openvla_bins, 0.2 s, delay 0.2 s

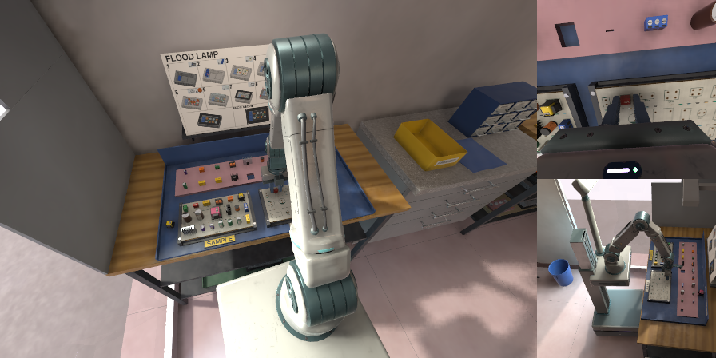R 30 39 840, 0 63 77, 98 -17 14, 23. Base. Head -18 51. Camera 1530, 0 -63 -78

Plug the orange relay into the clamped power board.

123 120 121 128 128 128 71 128 128 128 128 128
